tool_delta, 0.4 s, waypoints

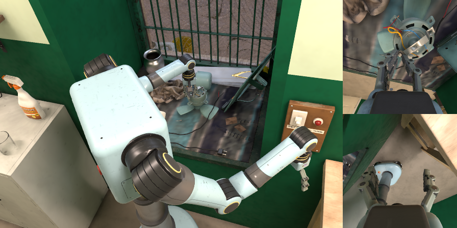R 324 1094 636, 0 100 0, 43 0 -90, 104. L -42 1209 1236, 0 100 1, 100 0 -3, 11. Camera 1342, -9 73 67, 99 12 0

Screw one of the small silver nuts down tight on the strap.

R500500500 L501495501499500576497
